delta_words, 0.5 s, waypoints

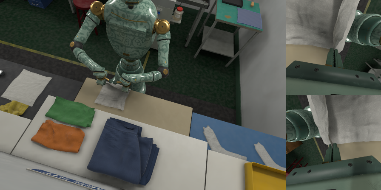R -203 1132 677, 4 99 15, -26 16 -95, 2. L -13 1134 628, 5 99 16, 26 -16 95, 3. Base. Camera 1198, 9 89 46, 99 -10 0

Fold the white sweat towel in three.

R left 2 down 10 near 9 tipaway 2 tipright 1 close 1 L left 3 down 10 near 9 tipaway 2 close 1 B500500500
